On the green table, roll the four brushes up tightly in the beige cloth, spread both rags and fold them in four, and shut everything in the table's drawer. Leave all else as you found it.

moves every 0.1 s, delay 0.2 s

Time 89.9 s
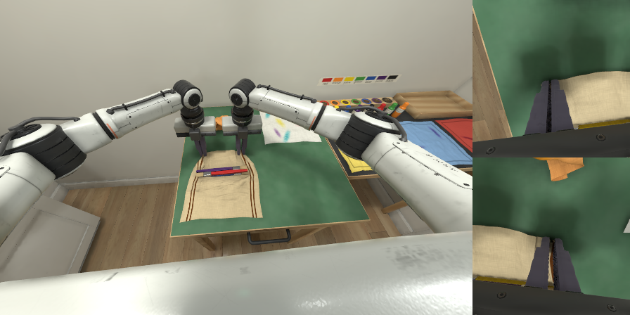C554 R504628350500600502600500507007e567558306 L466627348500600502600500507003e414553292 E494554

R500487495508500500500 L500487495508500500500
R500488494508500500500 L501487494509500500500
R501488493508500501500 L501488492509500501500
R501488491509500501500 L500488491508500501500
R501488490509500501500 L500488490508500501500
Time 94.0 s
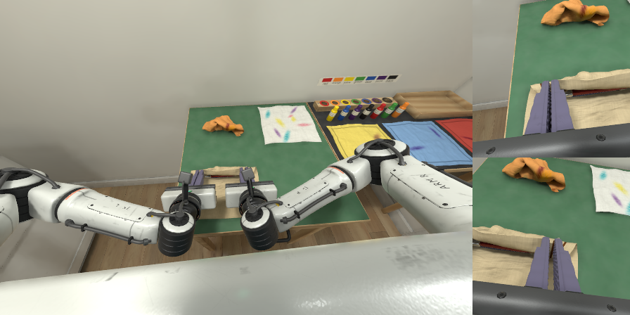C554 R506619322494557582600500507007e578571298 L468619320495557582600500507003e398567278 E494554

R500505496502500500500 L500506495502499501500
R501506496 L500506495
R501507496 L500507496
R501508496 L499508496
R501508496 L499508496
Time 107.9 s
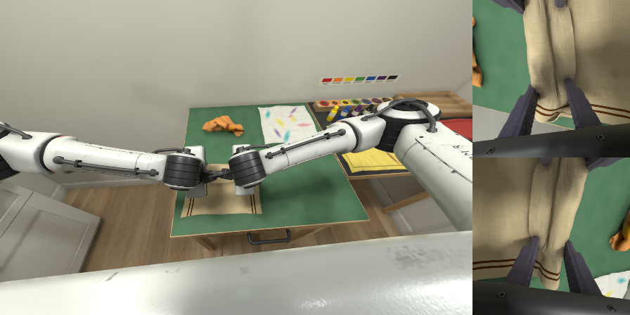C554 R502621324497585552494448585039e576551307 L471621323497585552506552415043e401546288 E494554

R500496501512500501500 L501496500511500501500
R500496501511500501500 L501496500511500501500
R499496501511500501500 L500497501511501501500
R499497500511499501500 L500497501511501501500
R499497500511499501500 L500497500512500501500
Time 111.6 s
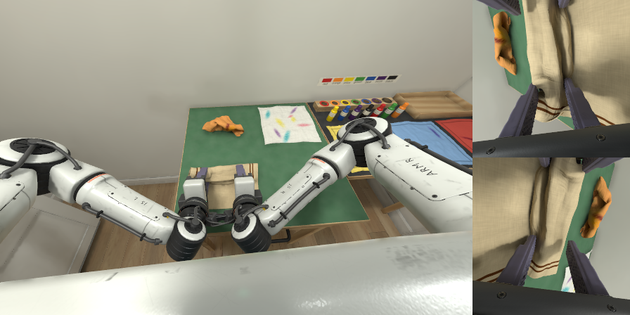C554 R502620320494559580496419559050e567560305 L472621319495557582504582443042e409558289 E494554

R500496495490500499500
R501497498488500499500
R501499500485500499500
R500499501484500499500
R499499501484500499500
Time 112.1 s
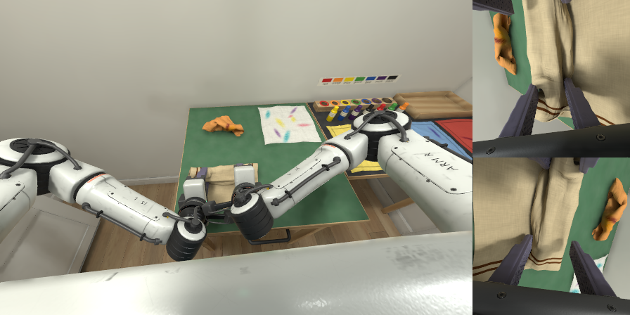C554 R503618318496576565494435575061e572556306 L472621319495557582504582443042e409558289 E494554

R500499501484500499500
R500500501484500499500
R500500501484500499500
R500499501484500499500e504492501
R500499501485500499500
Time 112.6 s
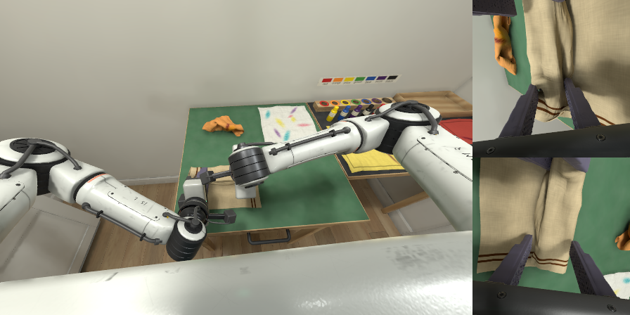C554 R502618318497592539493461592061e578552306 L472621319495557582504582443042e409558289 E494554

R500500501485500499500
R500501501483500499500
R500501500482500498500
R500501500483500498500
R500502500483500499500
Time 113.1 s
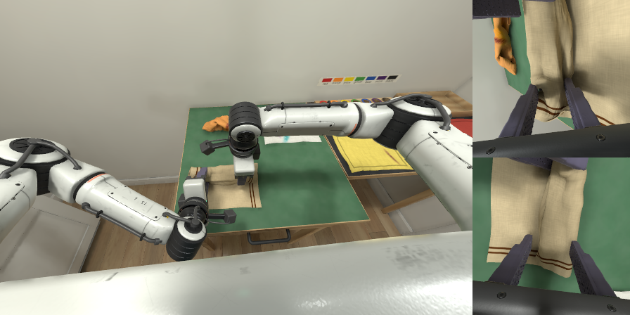C554 R502618319500600508493492599061e577549307 L472620319495557582504582443042e409558289 E494554

R500503500483500499500
R500503500483500499500
R500504500482500499500
R500504501483500498500 L500500500500500500497
R500503500484500498500
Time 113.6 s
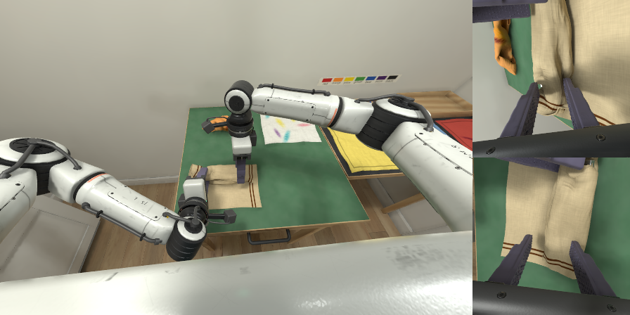C554 R502619319502596474493526596061e570552308 L472620319495557582504582443040e409558289 E494554

R500504498484500499500
R500506496484500499500
R500505496486501499500 L500500500500500500497
R500503498493501499500
L500500500500500500497
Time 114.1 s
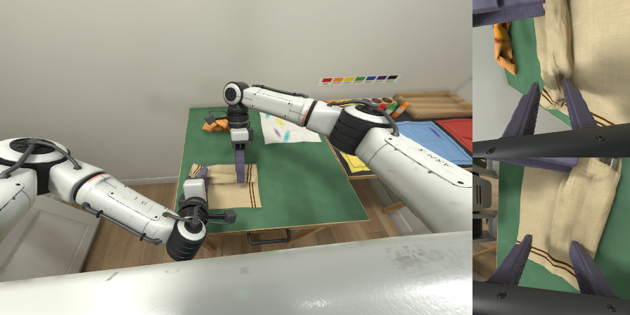C554 R502621318503584445494555583061e558555307 L472620319494557582504582443034e409558289 E494554

R500500500501500500500
L500500500500500500497
R500501500500500500500
L500500500500500500497
hold
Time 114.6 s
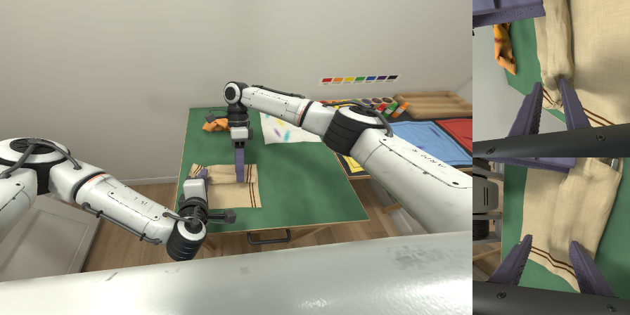C554 R502621318503583445494556583061e557555307 L472620319494557582504582443028e409558289 E494554

L500500500500500500497
hold
L500500500500500500497
hold
L500500500500500500497
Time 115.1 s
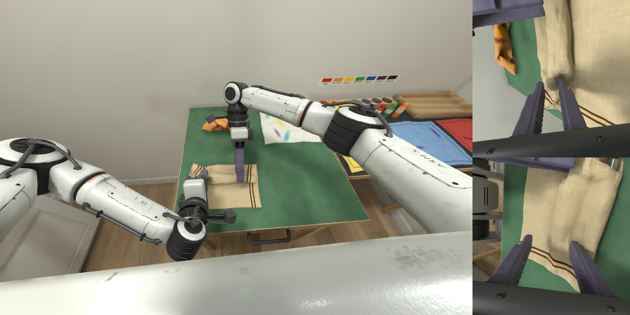C554 R502621318503583445494556583061e557555307 L472620319494557582504582443019e409558289 E494554

hold
L500500500500500500497
hold
L500500500500500500497
hold
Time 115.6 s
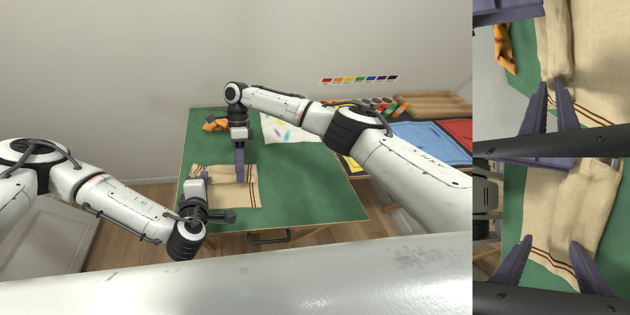C554 R502621318503583445494555583061e557555307 L472620319494557582504582443013e409558289 E494554

L500500500500500500497
hold
L500500501500500500517
hold
hold
hold
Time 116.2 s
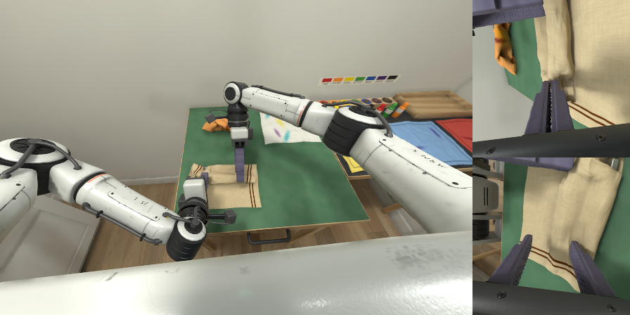C554 R502621318503583445494555583061e557555307 L472620319495557582504582443003e409558289 E494554

hold
hold
R501495503504500500500 L500496498495500500500
R501489507508500500500 L500491495491500499500
R501486508509500500500 L501488494489500499500
R501487507508500501500 L500489495490500500500
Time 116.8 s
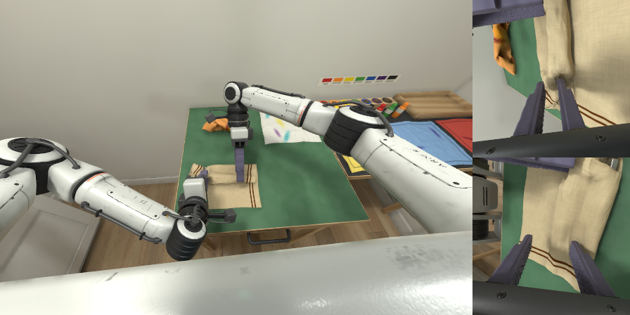C554 R502620318504584447494554584061e558555307 L472620319494559580504581441020e408557289 E494554

R501492505 L500494497494500500500
R501497502501500500500
hold
R500500500
R500500500501500500540 L500500500499500500540
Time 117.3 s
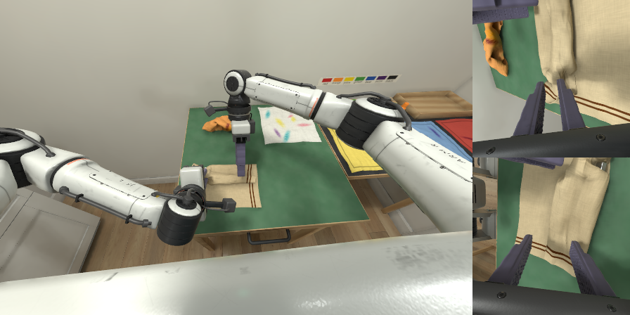C554 R503615321503590456494544590061e563551308 L472615316495570571505572430020e405552289 E494554

R500499501504500500540 L501496502494500499540
R501498502506500500540 L501492504488500499540
R501498502507500501540 L501492503486500499540
R501499502508500501534 L501495503486500499540
R501499503508500501500 L502497504485500499540
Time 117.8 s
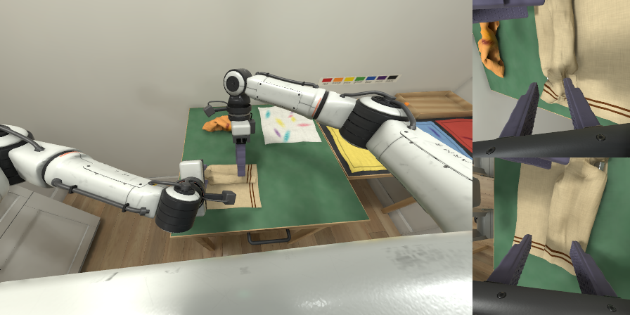C554 R503614322503593463493538592084e566551308 L472613317496578562505563422060e402547288 E494554

R501500503508500500500 L502497504485500499540
R501500502508500500500 L502498504486500499533
R501500502508500501500 L501500504486500499500e499492501
R501502503508500501500 L501502504485500499500e502494502
R501504502508500501500 L502505504485500499500e504496503
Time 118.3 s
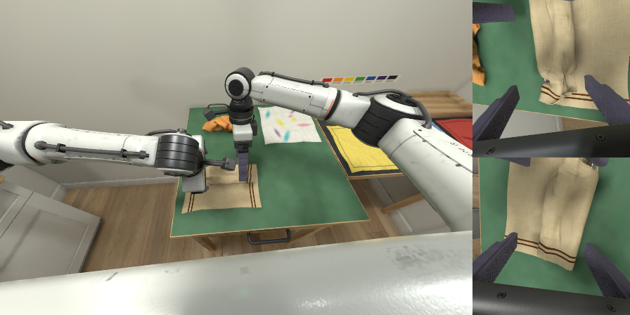C554 R503614323502598478493522597107e572549308 L473612319497592538506538408107e400541288 E494554

R502506502508500500500 L502509504485500499500e505502503
R502508502508500500500 L503511505486500498500e509506504
R501510503508500501500e509500498 L503514504486499498500
R501511503508500501500 L501514504486499499500
L501509503492500500500
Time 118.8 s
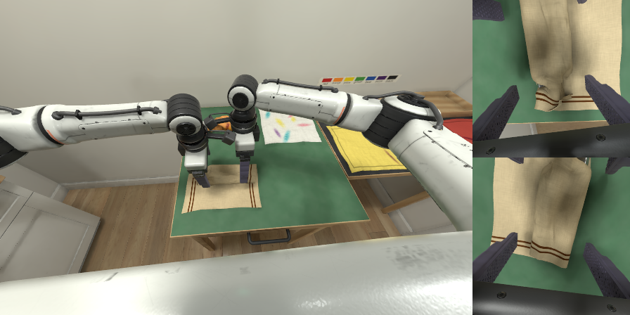C554 R504617324501600494493506600107e576550307 L474616322499599510507510401107e405543290 E494554

R500502500501500500500
hold
hold
R500507499 L499507500500500500500
R500514499 L500514500
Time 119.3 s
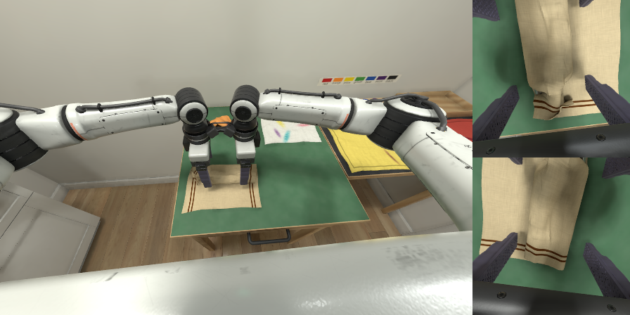C554 R504619325500600500493500600107e577550307 L475619323500600500507500400107e407544291 E494554

R500515499 L500515500
R500512499 L500512500
R500510499 L500510500
R500508500 L500508500
R500506500 L500506500
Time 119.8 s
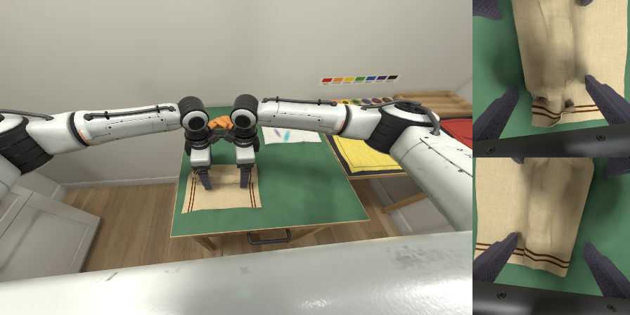C554 R504626324500600500493500600107e577554306 L474626323500600500507500400107e408548291 E494554

R500504500 L500505500
R500502500
hold
hold
R500500501500500500497 L500500501500500500497
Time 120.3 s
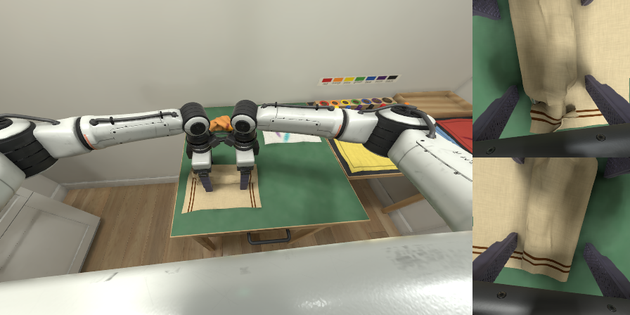C554 R504628325500600500493500600107e577554306 L474628323500600500507500400107e408549291 E494554

R500500501500500500496 L500500501500500500496
R499500501 L500500501
R499500501500500500497 L500499501
R500500501 L500499502
R500500501500500500497 L500500502500500500497
R500500502
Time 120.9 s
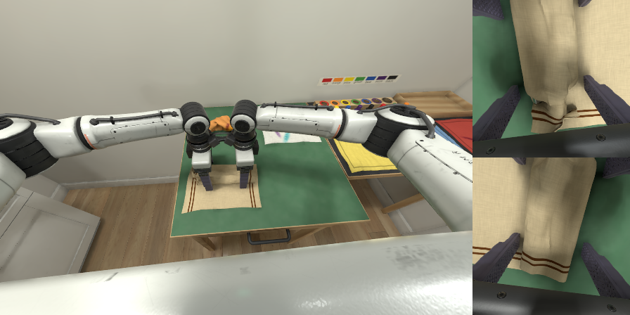C554 R504628325500600500493500600100e576554306 L474628323500600500507500400103e408549291 E494554

R500500502500500500497 L500500501500500500497
hold
R500500501500500500497 L500500501500500500497
L500500502
R500500501500500500497 L500500502500500500497
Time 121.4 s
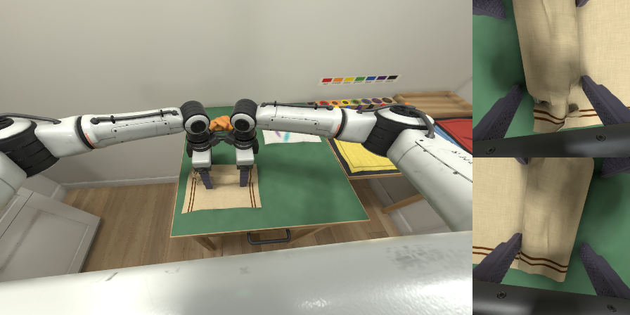C554 R504628326500600500493500600091e576554306 L474628324500600500507500400094e408549291 E494554

R500500501
R500500502500500500497 L500500501500500500497
hold
R500500501500500500497 L500500502500500500497
R500500501
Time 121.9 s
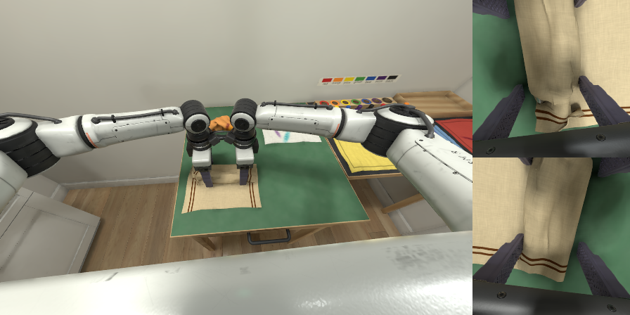C554 R504628327500600500493501600085e576554306 L474628325500600500507500400088e409549291 E494554

R500500501501500500497 L500500501500500500497
R499500501 L499500501
R500500502500500500497 L499500502500500500497
hold
R500500501500500500497 L500500501500500500497
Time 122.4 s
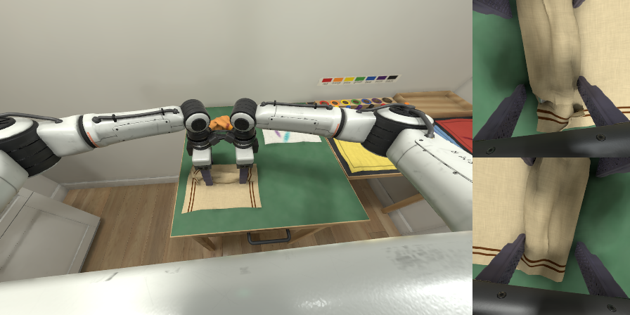C554 R504628327500600500493500600076e576554306 L474628326500600500507500400079e409549291 E494554

R500500501 L500500501
R500500501500500500497 L500500502500500500497
R500500501
R500500501500500500497 L500500501500500500497
R500500502 L500500501
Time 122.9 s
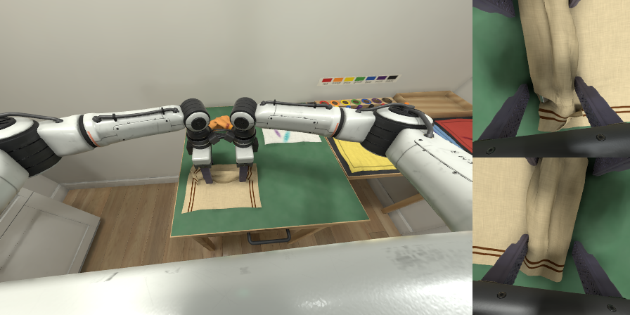C554 R504628328500600500493500600070e576554306 L474628327500600500507500400073e409549291 E494554

R500500502500500500497 L500500502500500500497
hold
R500500501500500500497 L500500501500500500497
L500500501
R499500501500500500497 L500500502500500500497
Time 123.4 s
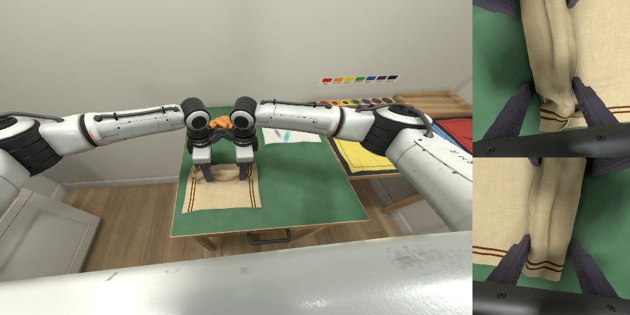C554 R504628328500600500493500600061e575554306 L474628327500600500507500400064e409549292 E494554

R499500502
R500500502500500500497 L499500501501500500497
L499500502
R500500501500500500497 L500500502500500500497
hold
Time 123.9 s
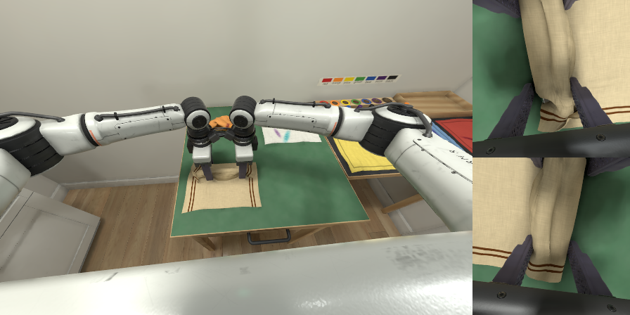C554 R504628329500600500493500600055e575554306 L474628328500600500507500400059e409549292 E494554

R500500500500500500497 L500500500500500500497
hold
R500500500500500500497 L500501500500500500497
L500501500
R500500500500500500497 L500500500500500500497
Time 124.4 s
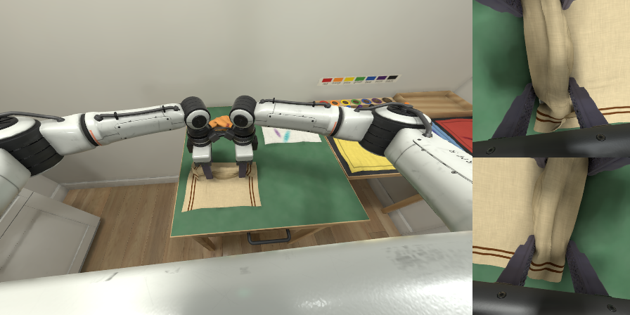C554 R504628329500600500493500600046e575554306 L474628328500600500507500400049e410549292 E494554

hold
R500500500500500500497 L500500500500500500497
R500500500500500500522 L500500500500500500519
hold
hold
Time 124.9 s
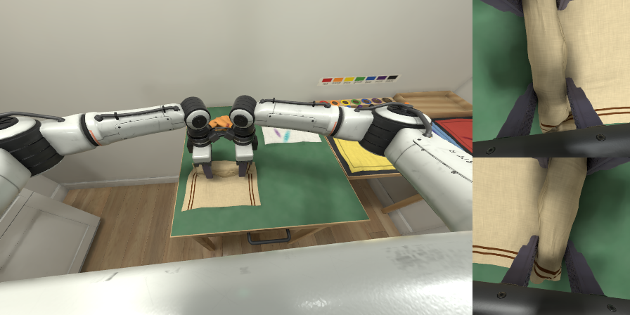C554 R504628330500600500493500600040e575554306 L474628328500600500507500400044e410549292 E494554

hold
hold
hold
hold
hold
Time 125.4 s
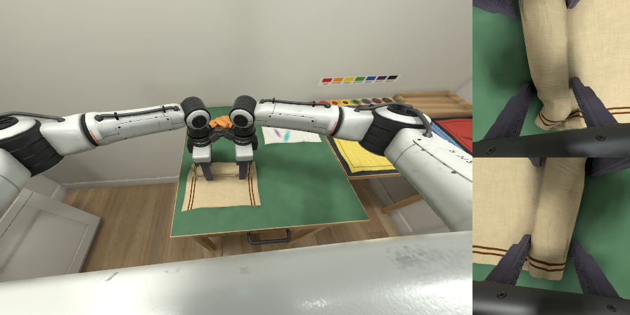C554 R504628329500600500493500600065e575554306 L474628328500600500507500400066e410549292 E494554

R500499500 L500499500
R500493500 L500493500
R500486500 L500486500
R500482500 L499483500
R500482500 L500483500
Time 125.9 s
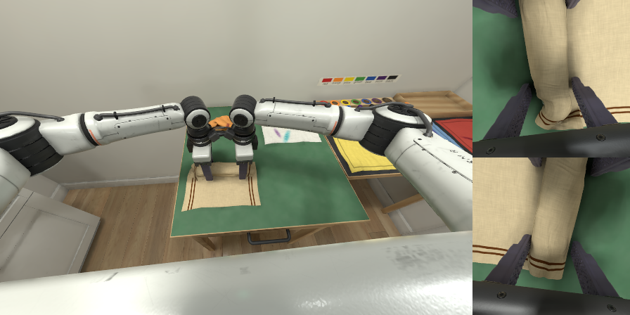C554 R504626329500600500493500600065e575553306 L474626328500600500507500400066e409547292 E494554

R500483500 L500483500
R500485500 L500484500e500489502
R500491500 L500490500
R500497500
hold
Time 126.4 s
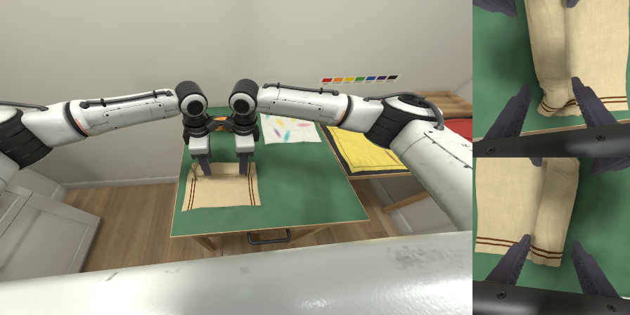C554 R504617329500600500493500600065e576549307 L474617328500600500507500400066e408543292 E494554

hold
hold
R502497497501507501495 L498496496501493499495
R504494493503514502500e512496498 L495493492503486499500
R504493491503516501495 L494493491503484499495
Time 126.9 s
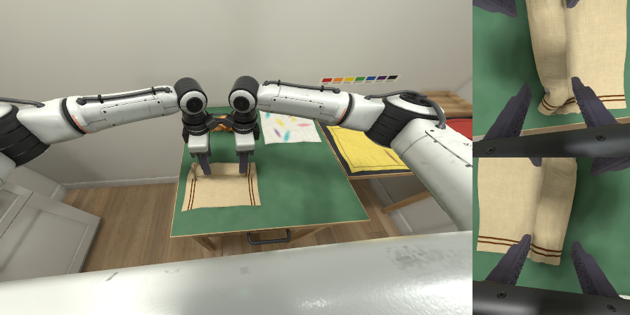C554 R504617329500600500494500600065e576549307 L474617328500600500509500400066e407542292 E494554

R504493491503516501500 L495494491503484499500
R504495491503516502500 L495495490503484499495
R504496491502516502495 L495495489503484499500
R504496490502516501500 L495496488502484499495
R504497489503516501495 L495498489502484499495
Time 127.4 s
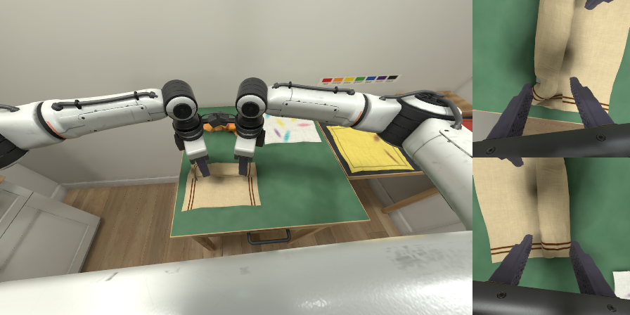C554 R506613324498600507525494597060e582549306 L471613323501600507539506408060e400542288 E494554

R503499489503516501500 L496499488503484499500
R502499489502516501495 L496499487503484499500
R502499488502516501500 L496499487503484499500
R502500488503516502495 L496500487503484499500e496498497
R502501488504516503500 L496501486503484498495e493500495
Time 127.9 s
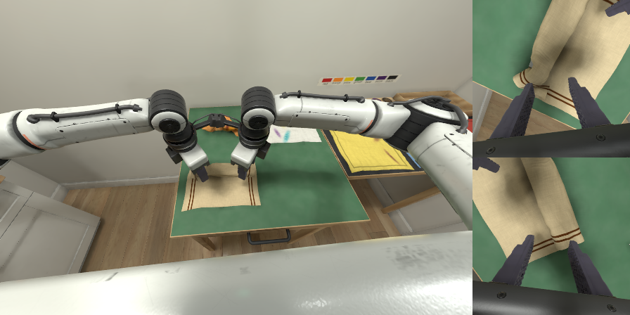C554 R508612318498599513554490584055e584550305 L468612316500599513565510425051e396543285 E494554

R502501487504517504495 L497501486505483496500
R502503487505517505500 L497502486506483496495
R501504487505517506495 L497503485505483496500
R501505485505517506500 L497506484505483495496
R502506485505517505496 L497507484506483495500
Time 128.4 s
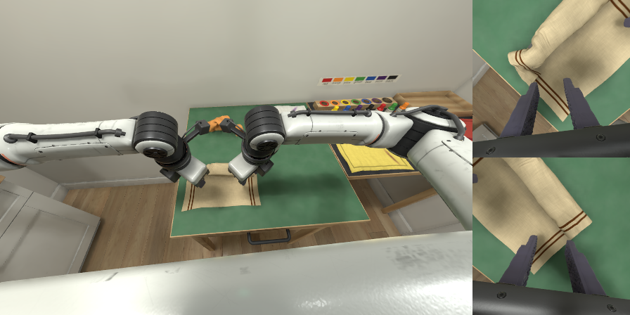C554 R509613311496597522578489561040e586555302 L466612308500597522586511450040e392545282 E494554

R501507485505517505500e497511497 L497507483506483496500
R501508484504517505500 L498508482505483496500
R501509484504517505500 L498510482505483495500
R502511483505517505500 L498510481506483495500
R502511483505517505500e490516496 L498511481506483496500
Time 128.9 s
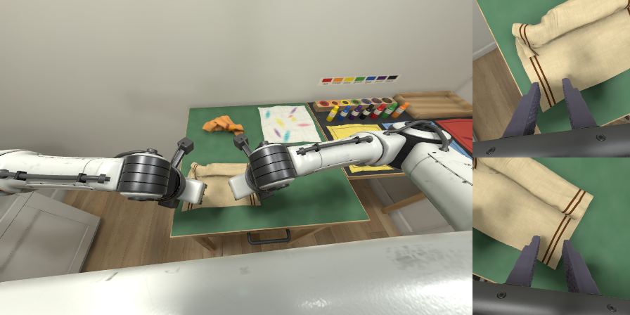C554 R510617303495594532595494532036e584563300 L465616299500594533598506482036e390553278 E494554

R501511484505515505500e488508500 L500511483505484496500
R501507491503509503500e492501502 L500508490503490498500
R500502497
hold
R500500500
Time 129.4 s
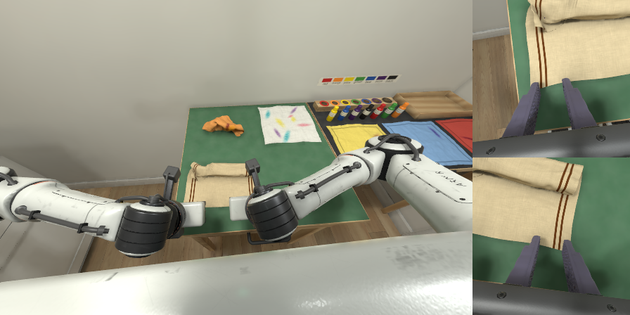C554 R510621296497591541600500507036e580567300 L464621291497591541600500508036e393562277 E494554

hold
hold
R500500500500501500500
hold
hold
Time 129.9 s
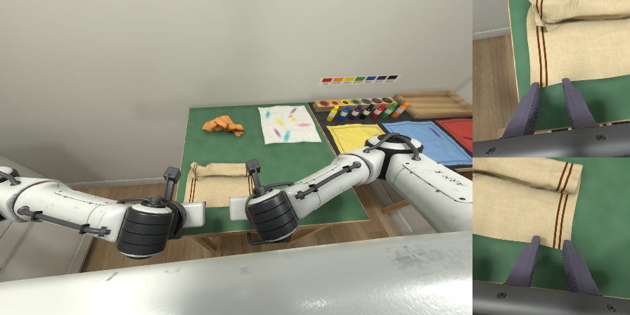C554 R510621296497591541600500507036e580567300 L464621291496591541600501507036e393562277 E494554

hold
hold
hold
hold
hold
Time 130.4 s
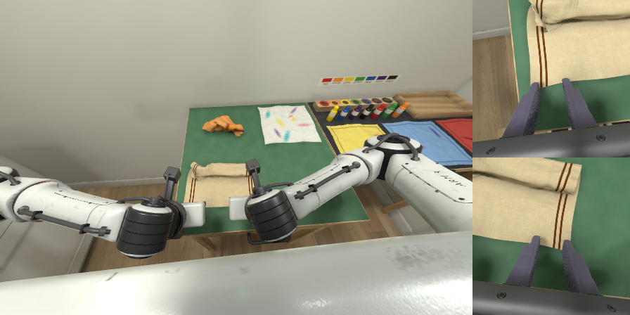C554 R510621296497591541600500506036e580567300 L464621291496591541600501507036e393562277 E494554

R500505504 L498504506500500499500
R500510508 L496508512
R500511507 L497510512
R500509505 L499509509500501500500
R500507502 L499507504e498498499
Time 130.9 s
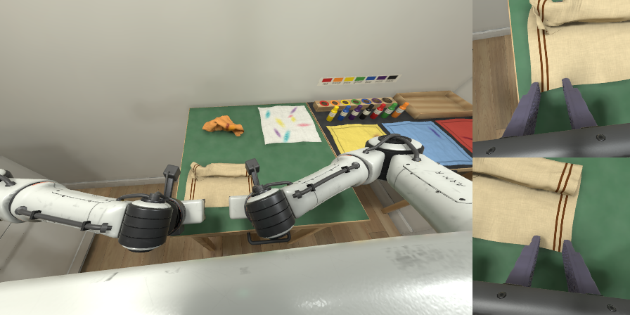C554 R510624298498591541600500506036e581567299 L463624294497591541600500507036e390561275 E494554

R500506501 L500506501
R500505500 L500505500
R500504500 L500504500
L500502500
hold
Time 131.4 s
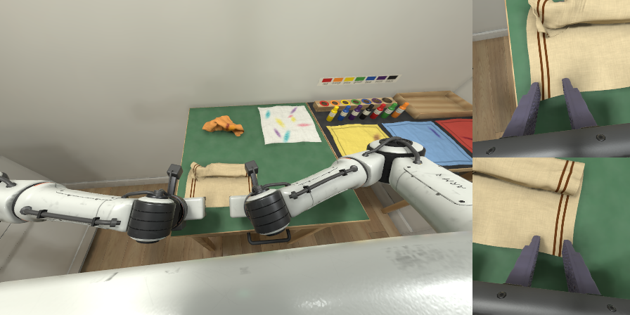C554 R510628299497591541600500507036e582568298 L463627296497591541600500507036e390562274 E494554

hold
R497501500500500500497 L503500500500500500497
R495501500 L505500500
hold
R499501500499500500497 L501501500
